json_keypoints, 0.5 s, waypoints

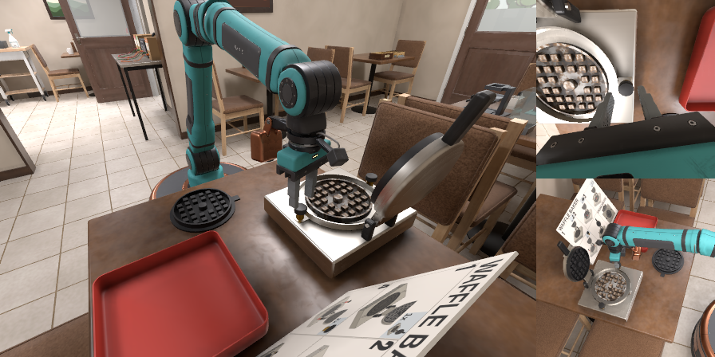R 812 32 878, 0 0 -100, 26 -97 0, 42. Camera 1151 -236 1200, -74 40 -54, 49 87 -2
{"arm": {"points": [811.3, 31.7, 997.9, 803.6, 61.7, 877.8, 819.8, 1.8, 877.9]}}

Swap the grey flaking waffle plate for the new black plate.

{"arm": {"points": [812.6, 31.1, 967.9, 804.8, 60.9, 847.9, 820.9, 1.0, 848.0]}}
